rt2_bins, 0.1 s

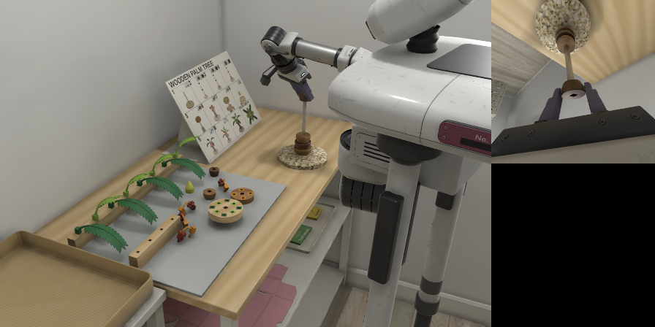R 680 -414 228, -16 -52 -84, 95 -30 0, 42. Base. Camera -159 865 774, 57 -68 -46, -76 -64 -1

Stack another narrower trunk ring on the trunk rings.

0 128 128 126 128 128 128 180 128 128 128
